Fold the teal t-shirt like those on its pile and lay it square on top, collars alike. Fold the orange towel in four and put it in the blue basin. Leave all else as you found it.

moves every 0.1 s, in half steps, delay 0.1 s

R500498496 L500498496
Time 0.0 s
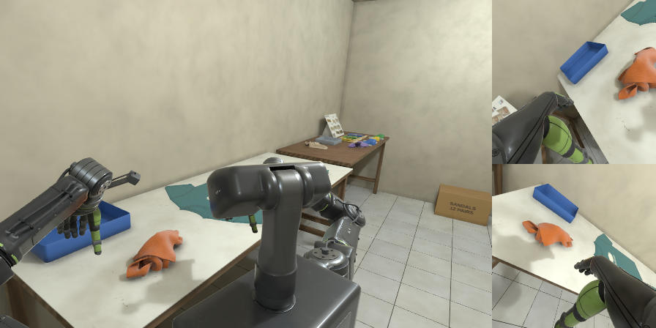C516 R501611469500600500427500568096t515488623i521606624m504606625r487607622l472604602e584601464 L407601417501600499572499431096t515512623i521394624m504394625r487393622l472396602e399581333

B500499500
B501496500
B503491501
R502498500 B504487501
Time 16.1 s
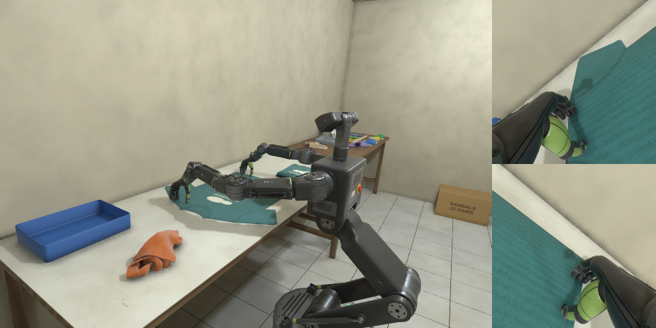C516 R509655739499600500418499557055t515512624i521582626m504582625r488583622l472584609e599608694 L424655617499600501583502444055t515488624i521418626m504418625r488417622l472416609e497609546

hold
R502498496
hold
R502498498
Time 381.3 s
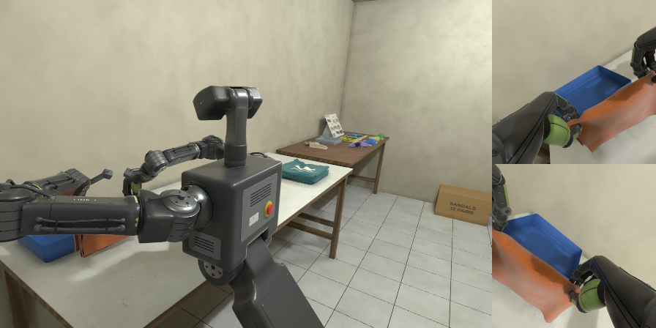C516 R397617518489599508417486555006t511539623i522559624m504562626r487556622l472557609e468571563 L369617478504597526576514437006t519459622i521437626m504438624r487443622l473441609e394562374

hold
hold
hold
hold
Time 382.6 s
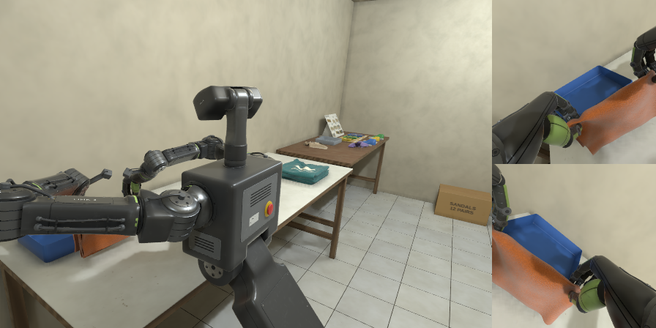C516 R396617518489599508417486554006t511539623i522559624m504562626r487556622l472557609e468571563 L368617479504597526576514437006t519459622i521437626m504438624r487443622l473441609e393562375

R472500515502500502500 L476498514
R470500517502500504500 L470498517502500502500
R470500519502500504500 L470500519502498504500
R470500519 L470500519502498504500
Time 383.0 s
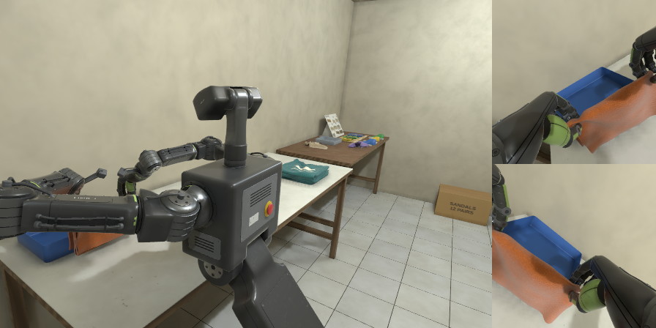C516 R389618521487599509417484554006t511539623i522559624m504562626r487556622l472557609e467572562 L362618482503596527576515437006t519459622i521437626m504438624r487443622l473441609e392563378

R470502519502500504500 L470500519504500502500
R472502519e493500493 L472502517504500504500
R472504519504500504500 L472504517504500504500
R472506519503500506500 L472506519504500504500e491500525
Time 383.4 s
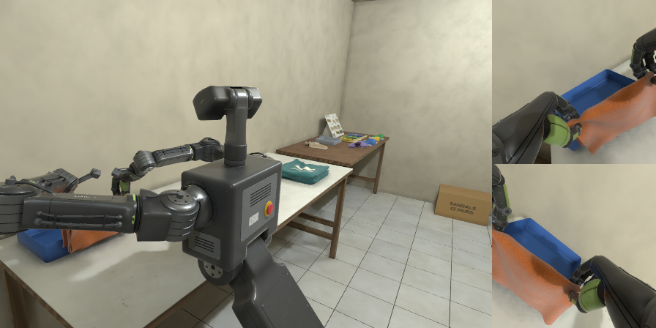C516 R382619525485598510418482554006t511539623i522559624m504562626r487556622l472557609e466573561 L355618486500596529576518438006t519459622i521437626m504438624r487443622l473441609e390563382

R472510519503500506500 L472508519504500504500
R472510521503500506500 L472510519503500506500
R474512519503500506500 L472512519503500506500
R474512519503500506500 L472512519504500504500
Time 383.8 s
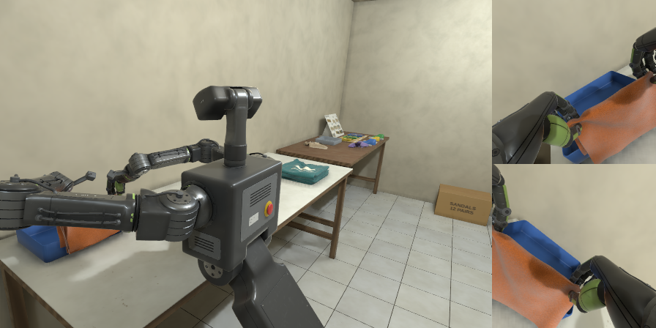C516 R375621530481597512418478553006t511539623i522559625m504562626r487556622l472557609e464575560 L348621490497595531576522438006t519458622i521437626m504438624r487443622l473441609e388564387

R474514519503500506500 L474512519506500505500
R476516519503500506500 L476514519505500507500
R478518520503500506500 L476518517505500507500
R478518520505502507500e491510491 L476518517505498507500e496514514
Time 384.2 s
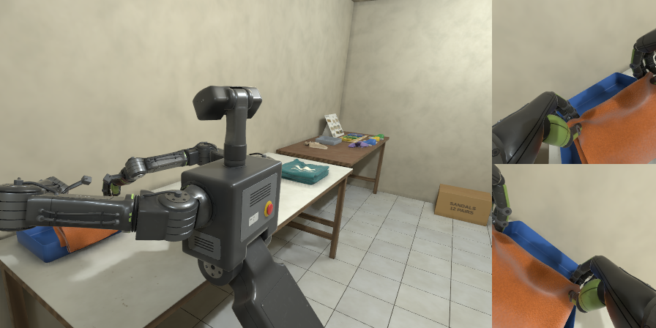C516 R368625534477596515419473552006t511539623i522559625m504562626r487556622l472557609e463578558 L342624495494594534575527439006t519458622i521437626m504438624r487443622l473441609e386568392

R476518519505502509500 L476518517505498507500e493518525
R478518518505500509500 L476520517505500507500
R480522518503500506500 L478520518505500509500
R478520518503500506500 L478520516505500509500
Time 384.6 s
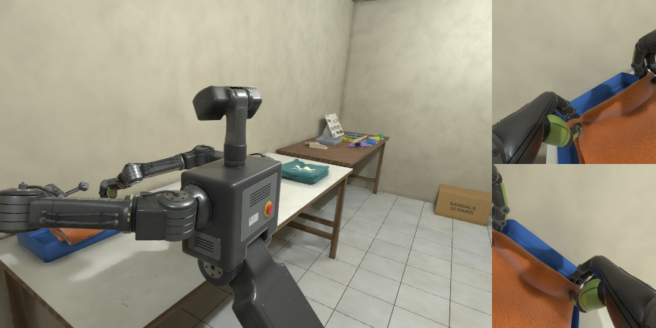C516 R362629538473595518421467552006t511539623i522559625m504562626r487556622l472557609e461581556 L335629499490592538574532440006t519458622i521437626m504437624r487443622l473441609e385572396

R480520516505500509500 L482520514505500507500
R487518513 L485518512504500504500
R491512509504500504500 L489512509502500504500
R495506506502500504500 L493506505502500504500
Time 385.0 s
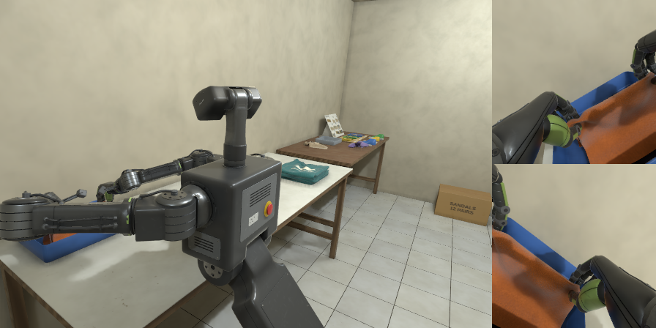C516 R357634541469593520422463551006t511540623i522559625m504562626r487556622l472557609e460585555 L331634502486590541572538441006t519458622i521437626m504437624r487443622l473441609e384578400

R500504504 L500502504
L502498502
hold
hold
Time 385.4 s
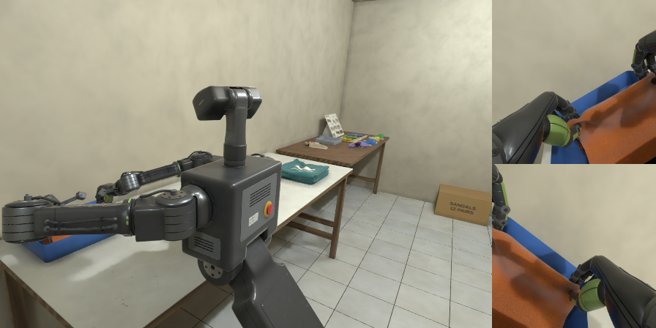C516 R356636542467592521423461550006t512540623i522559625m504562626r487556622l472557609e460586554 L329635503485590541571539442006t519458622i521437626m504437624r487443622l473441609e384580401

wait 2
R502490500 L504492500498500498500
R502484500498500496500 L504484500496500496500
R504476500495500491500 L504476502495500493500
R506472499493500489500e496474498 L506472501493500491500
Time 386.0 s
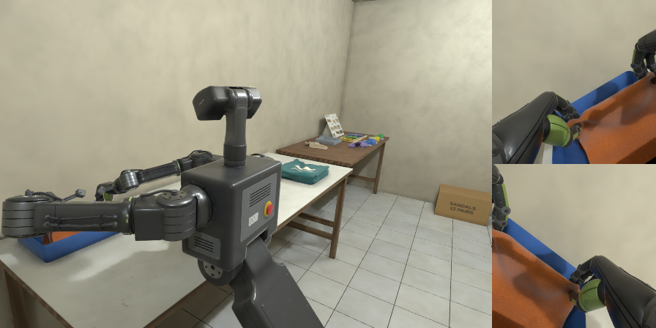C516 R356634542470593520422464551006t512540623i522559625m504562626r487556622l472557609e459585554 L329634503487591540572536441006t519458622i521437626m504437624r487443622l473441609e384577402

R508468497491500489500 L508468497491500489500
R508468497489500487500 L509468495489500487500
R510470497490502485500 L511470493488500485500e505464513
R515474494488500483500 L517472494486500484500e503480508
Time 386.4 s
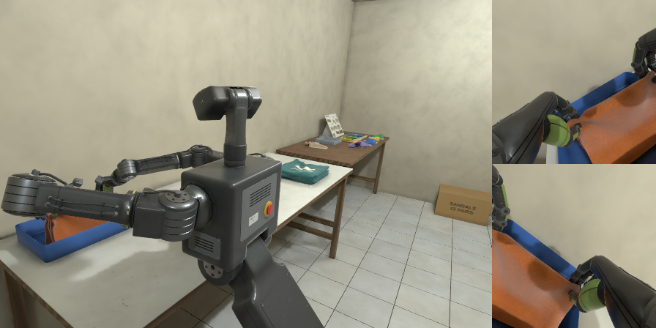C516 R357628541479597514419475553006t512539623i522559625m504562626r487556622l472557609e459580554 L330628502495594533575526439006t518458622i521437626m504438624r487443622l473441609e384566405

R519476488488500481500 L521476490486500482500
R522480486488500481500 L523478488486500482500
R522484484488500483500 L526484487486500482500
R522490486488500483500 L525492489486500482500
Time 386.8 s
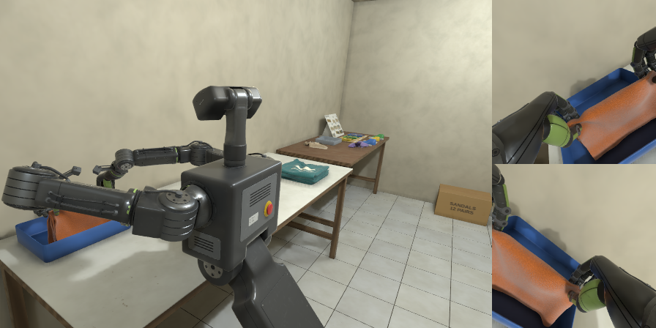C516 R362624538493600505417491554006t512539623i522559624m504561625r487556622l472557609e458576553 L335624499507597523577509437006t518458622i521437626m504438624r487443622l473441609e385562406

R521496488486500480500 L523496488486500482500
R521498488488500481500 L521496488486502482500
R519500490490502483500 L519498490486500484500
R517500492489502487500 L517500492487500487500
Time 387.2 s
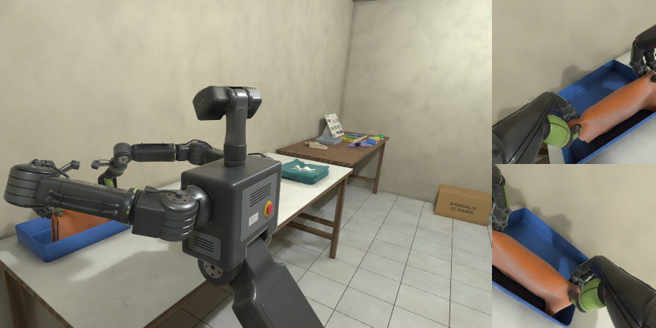C516 R366623535507600496416508554006t512538623i522558624m504561625r487555622l472557609e457575551 L339623496520597513577492437006t518459622i521438626m504438624r487443622l473441609e385561407

R513500493491500489500 L513498493491500489500
R511500495495500491500 L511500495495500491500
hold
hold
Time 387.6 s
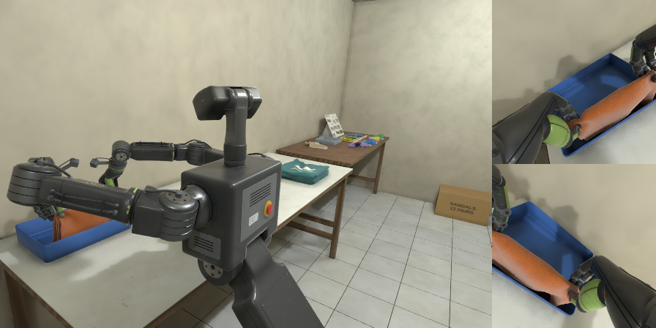C516 R368624533515599491418517554006t512538623i522558624m504561625r487555622l472557609e456575550 L342624494527596507577483438006t517459622i521438626m504438624r487443622l473441609e385562409

hold
hold
hold
R504496502
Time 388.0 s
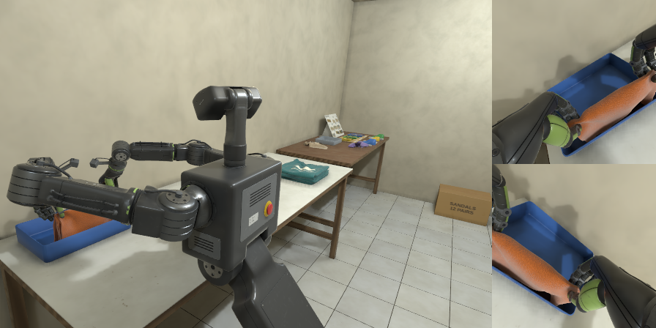C516 R368624533515599491418517554006t512538623i522558624m504561625r487555622l472557609e456575550 L342624494527596507576483438006t517459622i521438626m504438624r487443622l473441609e385562409

hold
hold
hold
hold
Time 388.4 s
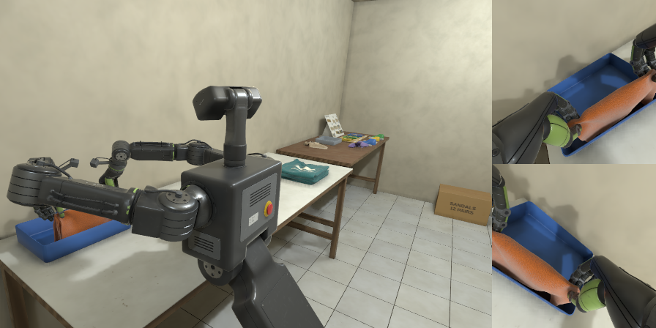C516 R368624534514599491418517554006t512538623i522558624m504561625r487555622l472557609e456575550 L342624494527596507576483438006t517459622i521438626m504438624r487443622l473441609e385562409

hold
hold
hold
R508500499 L508500499
R510504497498500500500 L511504495498500500500
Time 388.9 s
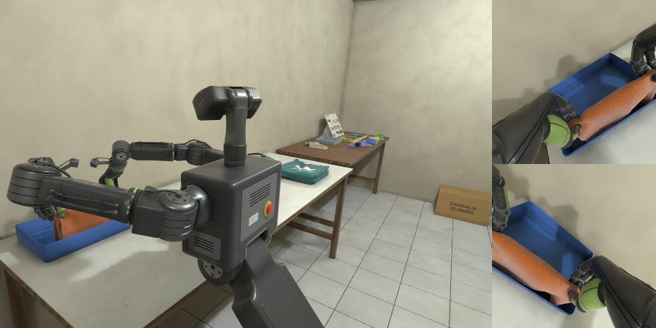C516 R368624534514599491418517554006t512538623i522558624m504561625r487555622l472557609e456575550 L342624494527596507576483438006t517459622i521438626m504438624r487443622l473441609e385562409

R513510495498500498500 L511508493498500498500
R511514495498500498500 L511512495498500498500
R506520499500500500500e500506500 L506520499500500500500
R500524502504500504500 L500524502504500504500
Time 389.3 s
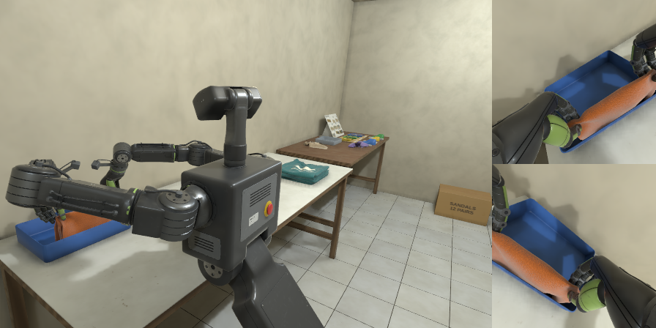C516 R370626533515598490418518554006t512538623i522558624m504561625r487555622l472557609e456576551 L343626493528596506576481438006t517459622i521438626m504438624r487443622l473441609e385562408

R493522505505500507500 L493522505505500507500
R491520507505500509500 L491518507507500509500e500506504
R489516511505500511500 L489516511507500509500e499508508
R486514515507500511500 L487512513507500511500
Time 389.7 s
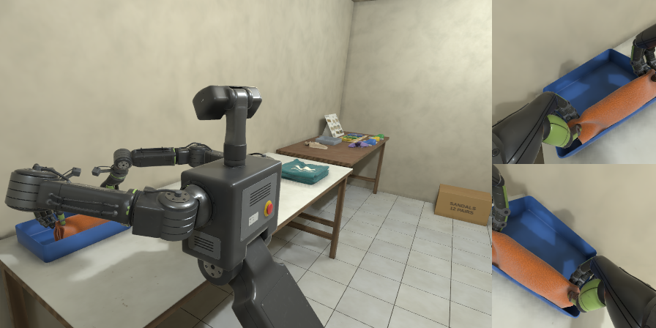C516 R368631534511599493417513554006t512538623i522558624m504561625r487555622l472557609e457578551 L342631494524597510577487437006t517459622i521438626m504438624r487443622l473441609e385564408

R484514514507500511500i499492498 L484514514507500511500
R485514512507500511500 L483514512509500511500
R487514513509500513500r500499499 L485514512509500511500
R487512513509500513500t505516494m501493498 L485512510509500511500
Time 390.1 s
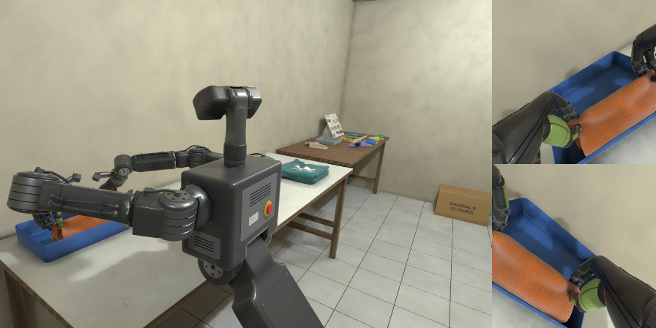C516 R364635537503600498416504555006t512538623i522558625m504561625r487555622l472557609e457580551 L337635497517597515577496437006t517458622i521437626m504438624r487443622l473441609e384567409

R487514513509500513500 L487512513511500513500
R485514512509500513500 L487514513511500513500
R485514512507500513500i499491497r500499500l500499500 L485514512509500511500
R487512513507500513500 L485514512509500511500
